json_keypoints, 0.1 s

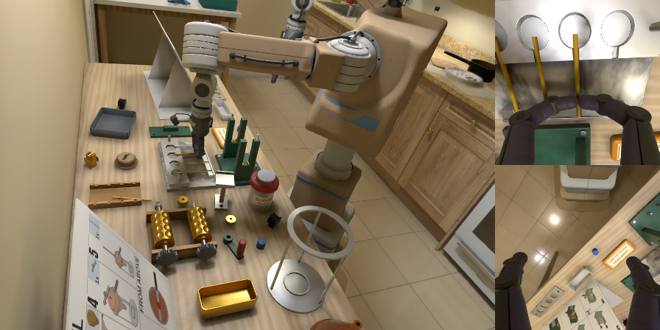R 280 -40 245, 0 0 -100, 0 100 0, 126, tips 0 -74 146, 0 74 147. L 367 294 28, 0 0 -100, 76 -65 0, 0, tips 0 9 130, 0 -7 131. Base. Camera -140 1016 671, 33 -73 -59, -83 -52 18
{"right": {"points": [280.8, -39.5, 364.9, 280.4, -112.9, 245.0, 280.4, 33.2, 244.7], "thumb": [0.0, -74.4, 146.1], "index": [0.0, 73.6, 146.7]}, "left": {"points": [367.1, 294.0, 147.9, 374.4, 287.9, 27.8, 359.1, 300.8, 27.9], "thumb": [0.0, 8.7, 130.2], "index": [0.0, -7.2, 131.0]}, "base": [0.0, 0.0, 0.000]}

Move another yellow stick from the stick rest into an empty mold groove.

{"right": {"points": [280.7, -39.4, 364.9, 280.3, -112.6, 245.0, 280.4, 33.5, 244.8]}, "left": {"points": [367.8, 294.1, 141.1, 375.4, 287.9, 21.1, 360.1, 300.8, 21.2], "thumb": [0.0, 9.7, 130.2], "index": [0.0, -8.2, 131.0]}}
